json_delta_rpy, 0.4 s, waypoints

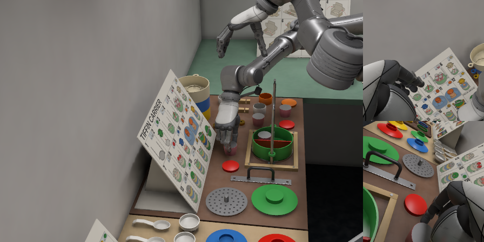R 692 33 38, -8 4 -100, 26 96 2, 26, tips 14 20 134, 17 77 135, 7 47 77, -11 43 69. L 650 63 396, 0 0 -100, -100 0 0, 104, tips 9 10 133, 25 -112 135, 6 -113 135, -11 -113 131. Base. Camera 539 1319 950, 21 -82 -53, -98 -20 -7

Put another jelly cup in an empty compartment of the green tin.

{"right": {"position": {"x": -14.7, "y": -3.1, "z": 46.0}, "rotation": {"roll": 0.0, "pitch": 0.0, "yaw": -3.0}, "grip": 0.10, "thumb": {"thumb_x": -0.1, "thumb_y": 5.6, "thumb_z": -0.7}, "index": {"index_x": -0.3, "index_y": -5.3, "index_z": -0.8}, "middle": {"middle_x": 0.0, "middle_y": 0.0, "middle_z": -4.3}, "ring": {"ring_x": 0.0, "ring_y": 1.0, "ring_z": -4.6}}, "left": {"position": {"x": -0.2, "y": -0.1, "z": 0.1}}, "base": {"forward": 0.1, "left": 0.0, "turn_left": 0.0}}
